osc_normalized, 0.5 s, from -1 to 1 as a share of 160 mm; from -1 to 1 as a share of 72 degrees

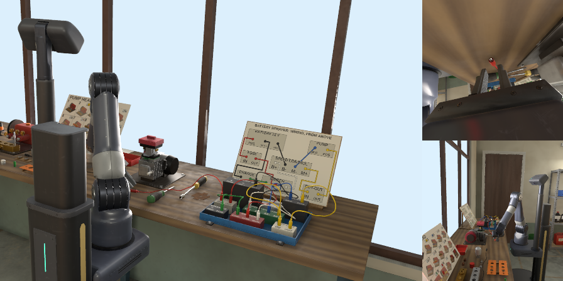R 332 114 34, 17 -68 -71, 97 23 0, 25. Base. Camera -975 -823 674, 88 40 -26, 43 -90 7

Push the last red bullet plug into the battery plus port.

[0.027, -0.017, -0.076, -0.001, 0.000, 0.014, 0.55, 0.000, 0.000, 0.000]
